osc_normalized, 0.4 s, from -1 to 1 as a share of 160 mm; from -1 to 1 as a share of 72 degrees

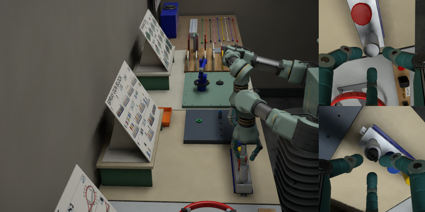R 401 -33 136, 0 -1 -100, -5 100 -1, 28, tips 0 -24 145, 18 11 144, -18 10 144. L 422 223 126, 0 0 -100, -98 -18 0, 36, tips 0 27 146, 22 -13 146, -22 -12 146. Base. Camera 693 1539 1037, 2 -89 -46, -100 0 -5

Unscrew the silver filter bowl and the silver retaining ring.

[-0.006, 0.011, -0.130, 0.005, -0.001, -0.152, 0.41, 0.000, -0.031, 0.008, 0.035, 0.022, 0.015, -0.040, 0.021, 0.015, 0.000, 0.003, -0.182, 0.000, 0.001, -0.014, 0.46, 0.000, 0.000, 0.000, 0.007, -0.004, 0.003, 0.000, 0.000, 0.000, 0.000, 0.000, 0.000]
